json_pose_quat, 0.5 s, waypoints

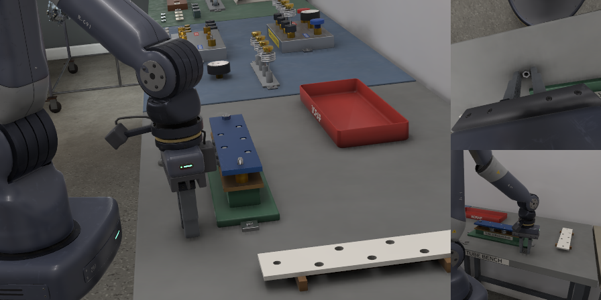R 367 -118 12, 1 0 -100, -36 93 -1, 23. Base. Camera 621 -1034 454, -19 92 -34, 98 17 -9
{"arm": {"position": [0.367, -0.118, 0.012], "rotation": [0.005, -0.182, 0.983, -0.002], "gripper": 0.023}, "base": [0.000, 0.000, 0.000]}

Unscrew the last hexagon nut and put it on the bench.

{"arm": {"position": [0.366, -0.115, 0.062], "rotation": [0.004, -0.011, 1.000, 0.000]}}
